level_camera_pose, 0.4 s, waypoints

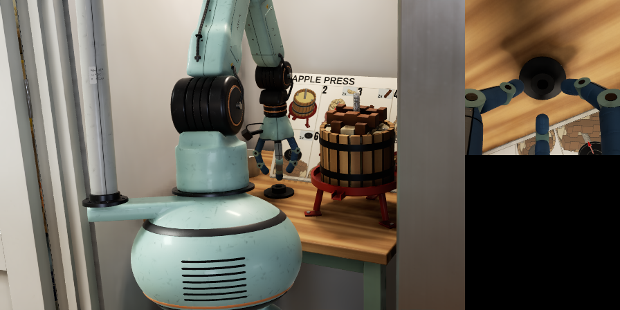R 81 639 1901, 0 100 0, -3 0 100, 52, tips 0 -34 147, 30 17 146, -29 17 147. Base. Camera 1423, -2 30 95, 100 6 0
R520660725500600500497500600052t500500500i500500500m500500500 B500500500

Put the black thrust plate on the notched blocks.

R521669725500600501497499600045t500506500i495498500m505497500
